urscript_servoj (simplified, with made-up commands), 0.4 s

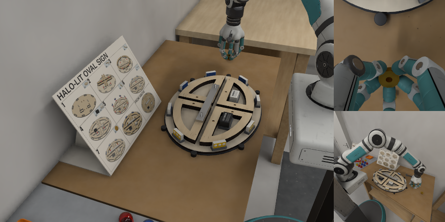R joints 58 50 81 0 48 -4, 390 -534 74, 1 -1 -100, 58 -82 1, 21, tips 0 -20 147, 18 -6 146, 11 15 147, -10 14 147, -18 -6 147. Torso joints 763. Base. Camera 292 849 786, 22 -77 -60, -96 -27 -1
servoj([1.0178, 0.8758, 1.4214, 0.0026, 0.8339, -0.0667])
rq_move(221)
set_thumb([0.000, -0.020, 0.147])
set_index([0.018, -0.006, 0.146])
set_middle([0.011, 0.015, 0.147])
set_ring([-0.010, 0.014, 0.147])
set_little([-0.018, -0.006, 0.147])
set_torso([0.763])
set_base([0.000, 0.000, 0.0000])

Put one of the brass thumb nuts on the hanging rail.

servoj([0.9251, 0.7003, 1.6921, 0.0025, 0.7452, -0.6702])
rq_move(245)
set_thumb([0.000, -0.008, 0.141])
set_index([0.003, -0.001, 0.137])
set_middle([0.000, 0.000, 0.137])
set_ring([-0.001, 0.001, 0.138])
set_little([-0.002, -0.001, 0.138])
set_base([0.000, 0.000, 0.0001])
